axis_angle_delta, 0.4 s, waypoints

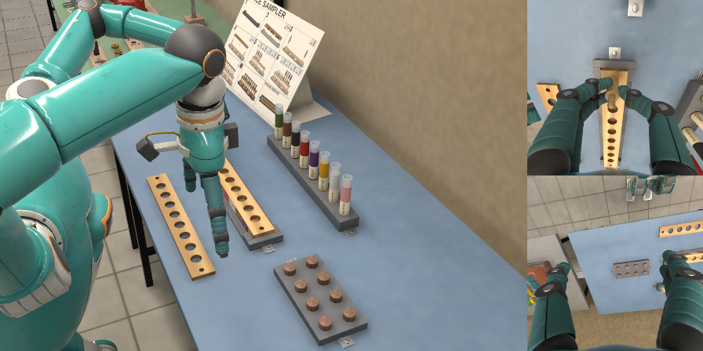R 327 -293 344, 0 0 -100, 0 100 0, 126, tips 0 -75 146, 12 74 147, -12 74 147. L 458 346 82, -3 -1 -100, 100 9 -4, 5, tips 0 11 144, 12 -11 146, -12 -11 146. Base. Camera 218 -917 856, 24 78 -58, 95 -30 -1

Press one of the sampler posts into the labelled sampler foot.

right position: 0.0 0.0 0.0
left position: -0.1 0.0 -1.5; rotation: 0.34 0.93 -0.12 0.1; gripper: 0.0; thumb: 0.0 -2.2 -1.2; index: 0.0 1.7 -0.9; middle: 0.0 1.9 -0.9
